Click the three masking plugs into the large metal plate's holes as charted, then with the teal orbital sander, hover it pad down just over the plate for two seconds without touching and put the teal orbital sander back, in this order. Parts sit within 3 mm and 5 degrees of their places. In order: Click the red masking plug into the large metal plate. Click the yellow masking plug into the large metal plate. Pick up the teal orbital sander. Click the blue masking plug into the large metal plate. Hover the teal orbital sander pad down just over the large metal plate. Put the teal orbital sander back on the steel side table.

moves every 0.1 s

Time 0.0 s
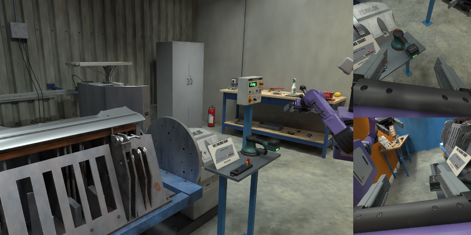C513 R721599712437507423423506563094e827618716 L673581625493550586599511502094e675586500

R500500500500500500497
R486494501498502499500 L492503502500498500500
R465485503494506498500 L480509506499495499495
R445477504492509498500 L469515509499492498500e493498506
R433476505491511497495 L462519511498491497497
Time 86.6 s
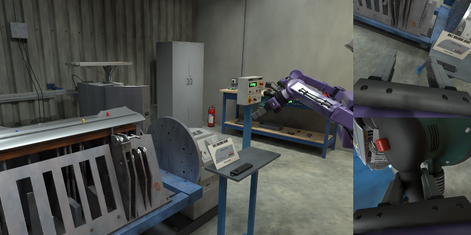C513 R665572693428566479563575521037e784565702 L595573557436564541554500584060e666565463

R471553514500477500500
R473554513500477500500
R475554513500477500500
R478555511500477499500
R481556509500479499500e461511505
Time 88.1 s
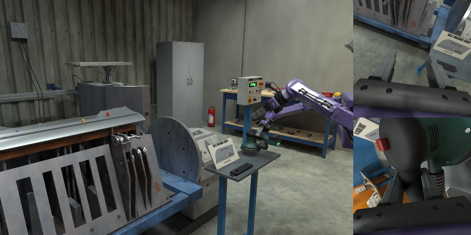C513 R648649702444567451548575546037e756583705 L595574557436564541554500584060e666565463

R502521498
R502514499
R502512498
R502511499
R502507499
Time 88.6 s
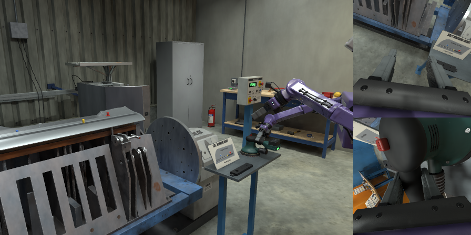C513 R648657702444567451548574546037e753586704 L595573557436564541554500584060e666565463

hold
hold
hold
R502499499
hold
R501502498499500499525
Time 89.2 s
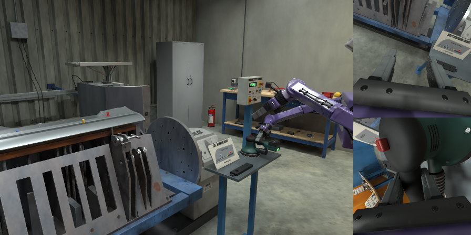C513 R648657702443567451548574547037e753587704 L595573557436564541554500584060e666565463

hold
R501502499
hold
R506494505
R515483513
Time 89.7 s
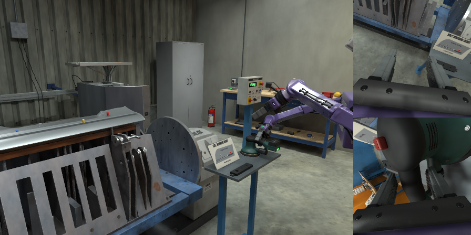C513 R649656702444567451549574546062e753587704 L595573557436564542554500584060e666565463

R523469520
R527459522
R524449520
R518439515
R511431510
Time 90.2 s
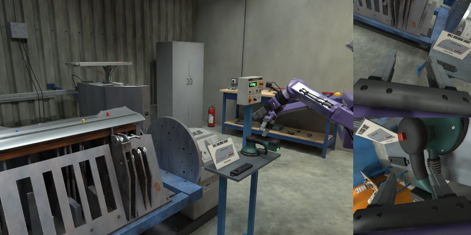C513 R658638710444567451548574546062e763579706 L596573557436564542554500584060e666565463

R507426506
R505437504
R504459502
hold
hold
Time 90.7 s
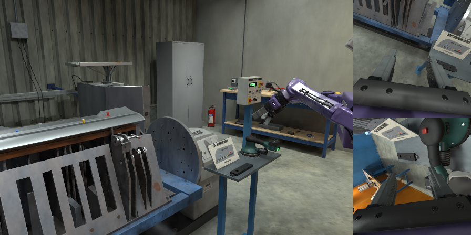C513 R660619711444567451549574546062e768573706 L596573557436564542554500584060e666565463

hold
hold
hold
hold
R499500500
R498501499
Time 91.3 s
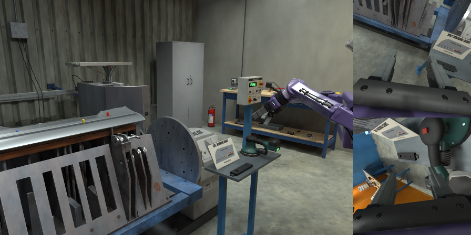C513 R660619711444567451549574546062e768573706 L596573557436564542554500584060e666565463

hold
R498501499
hold
R500500500
hold
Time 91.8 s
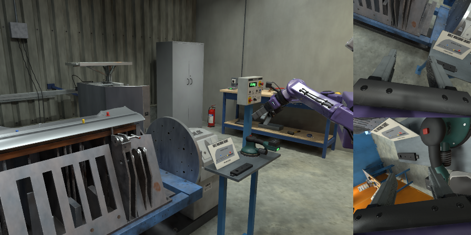C513 R659619711444567451549574546062e767573706 L595573557436564542554500584060e666565463

hold
hold
hold
hold
hold
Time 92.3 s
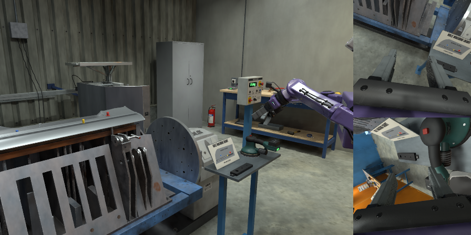C513 R659619711444567451549574546062e767573706 L595573557436564542554500584060e666565463

hold
hold
hold
hold
hold
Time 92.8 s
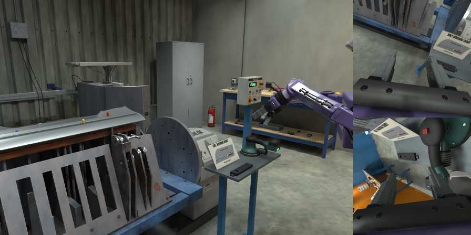C513 R659619711444567451549574546062e767573706 L595573557436564542554500584060e666565463

hold
hold
hold
hold
hold
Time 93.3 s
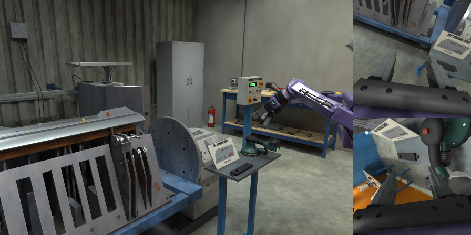C513 R659619711444567451549574546062e767573706 L595573557436564542554500584060e666565463

done
